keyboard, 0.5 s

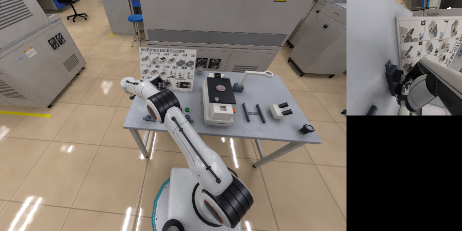R -54 671 714, 81 58 -7, 9 0 100, 18, tips 21 38 176, 23 93 178, 9 62 94, -14 58 83, -30 58 75. Base. Camera 1434, 0 80 60, 100 0 0

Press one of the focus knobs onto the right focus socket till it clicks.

> d13 r46 s10 k2 e2 j1 x15 middle 0 1 -3 ring -1 2 -2 little -1 1 -3
